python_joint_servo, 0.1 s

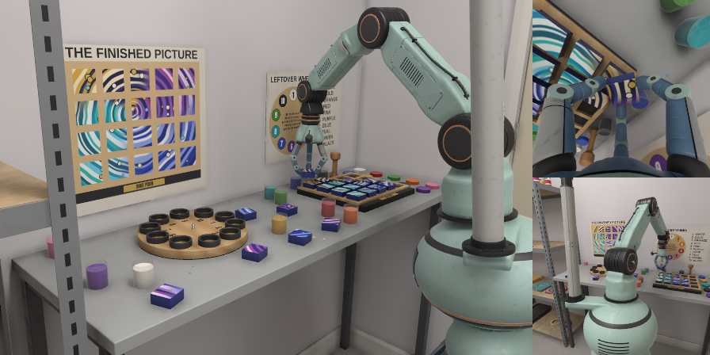R joints 26 37 84 5 53 -24, 501 -251 934, 0 1 -100, 100 -9 0, 49, tips 0 -33 146, 28 15 146, -28 16 146. Torso joints 279. Base. Camera -167 1119 1297, 50 -83 -25, -85 -52 2
arm.servo_j([0.458, 0.647, 1.464, 0.083, 0.917, -0.411])
arm.gripper.move(0.049)
arm.move_thumb(0.000, -0.033, 0.146)
arm.move_index(0.028, 0.015, 0.146)
arm.move_middle(-0.028, 0.016, 0.146)
torso.move(0.279)
base.move(0.000, 0.000, 0.000)

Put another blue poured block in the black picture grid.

arm.servo_j([0.547, 0.675, 1.422, 0.089, 0.943, -0.125])
arm.gripper.move(0.034)
arm.move_thumb(0.000, -0.028, 0.145)
arm.move_index(0.024, 0.012, 0.145)
arm.move_middle(-0.023, 0.013, 0.145)
